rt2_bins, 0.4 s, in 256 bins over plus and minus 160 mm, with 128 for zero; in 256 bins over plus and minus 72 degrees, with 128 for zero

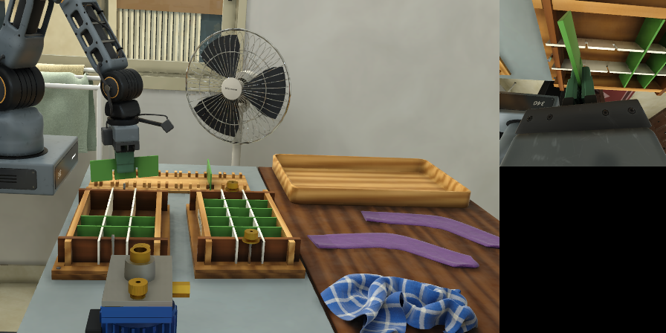R 358 -176 146, 5 2 -100, 30 -95 0, 3. Base. Camera 534 -1605 563, 8 96 -27, 100 -6 7

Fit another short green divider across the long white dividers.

0 126 85 115 128 127 108 254 128 128 128
